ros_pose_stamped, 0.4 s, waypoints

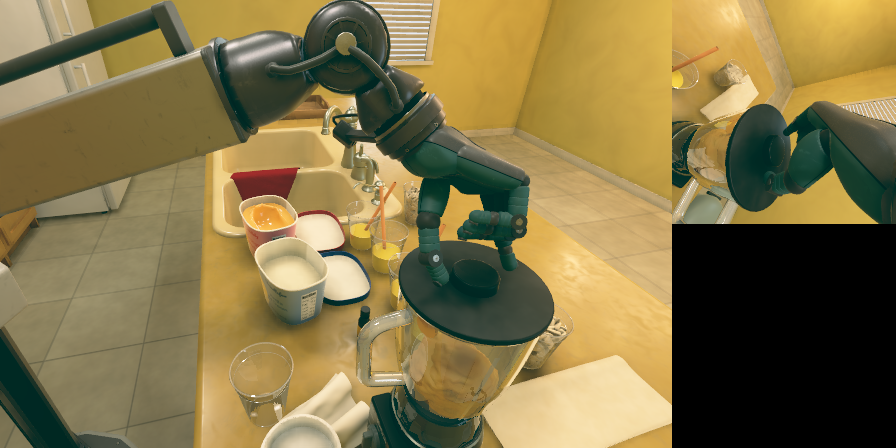R 803 381 1256, 36 -34 -87, 71 71 2, 36, tips 15 9 122, 15 86 123, 6 34 83, -9 31 75, -18 31 67. Camera 818 62 1480, -40 74 -54, 87 49 3
pose: {position: {x: 0.8030, y: 0.3814, z: 1.2561}, orientation: {x: 0.372, y: 0.892, z: -0.091, w: 0.241}}
gripper: {position: 0.0361}
thumb: {thumb_x: 0.0148, thumb_y: 0.0090, thumb_z: 0.1225}
index: {index_x: 0.0151, index_y: 0.0861, index_z: 0.1226}
middle: {middle_x: 0.0064, middle_y: 0.0340, middle_z: 0.0825}
ring: {ring_x: -0.0085, ring_y: 0.0309, ring_z: 0.0753}
little: {little_x: -0.0181, little_y: 0.0311, little_z: 0.0666}

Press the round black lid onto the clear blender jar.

pose: {position: {x: 0.8017, y: 0.3808, z: 1.2634}, orientation: {x: 0.372, y: 0.892, z: -0.091, w: 0.241}}
gripper: {position: 0.0374}
thumb: {thumb_x: 0.0155, thumb_y: 0.0085, thumb_z: 0.1220}
index: {index_x: 0.0151, index_y: 0.0870, index_z: 0.1227}
middle: {middle_x: 0.0064, middle_y: 0.0362, middle_z: 0.0868}
ring: {ring_x: -0.0086, ring_y: 0.0315, ring_z: 0.0773}
little: {little_x: -0.0181, little_y: 0.0322, little_z: 0.0708}
